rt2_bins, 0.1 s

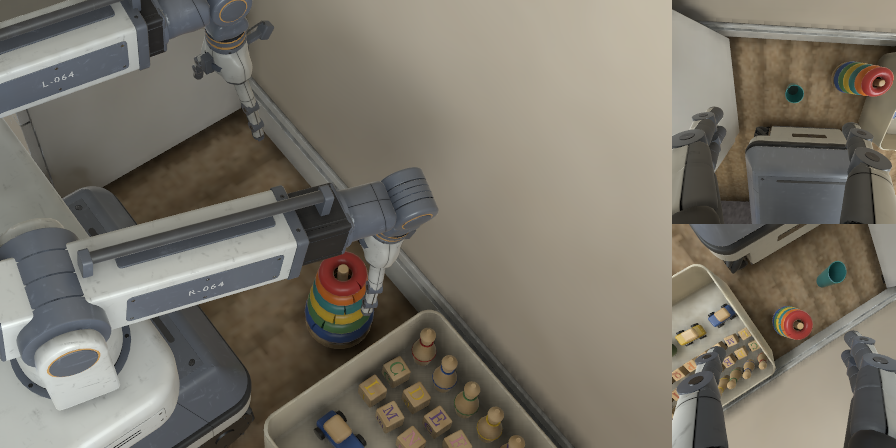R 481 -218 368, -7 24 -97, 46 87 18, 126, tips 0 -75 146, 12 74 147, -12 74 147. L 475 112 405, 0 0 -100, 0 -100 0, 126, tips 0 75 145, 12 -74 147, -12 -74 147. Camera -60 -788 1841, 32 38 -87, 80 -60 4

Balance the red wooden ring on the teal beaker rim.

0 129 130 127 132 132 116 0 128 128 128 128 128 128 128 128 128 128 128 128 128 128 128 0 128 128 128 128 128 128 128 128 128
